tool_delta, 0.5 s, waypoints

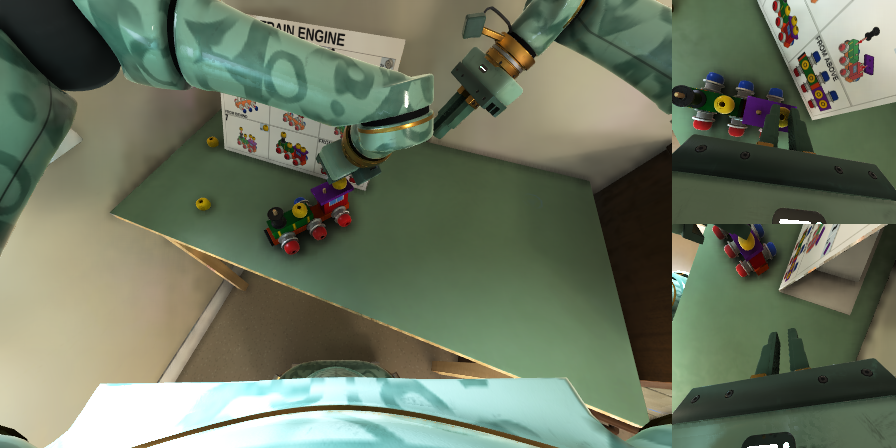R 203 287 391, -50 86 -10, -19 0 98, 13. L 6 324 311, -26 86 43, 85 -1 53, 13. Base. Camera 447, 0 86 51, 100 0 0

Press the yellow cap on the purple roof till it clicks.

L496500508500500500500 B500500500
